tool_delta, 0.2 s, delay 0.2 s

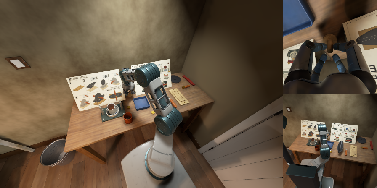R -115 649 678, 2 93 37, -68 -26 69, 33, tips 0 -27 158, 26 0 157, 0 26 157, -26 0 158. Base. Camera 716, 0 72 70, 100 0 0

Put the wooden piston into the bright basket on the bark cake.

R503497509500500500501t500500500i500500500m500500500r499500499 B500500500
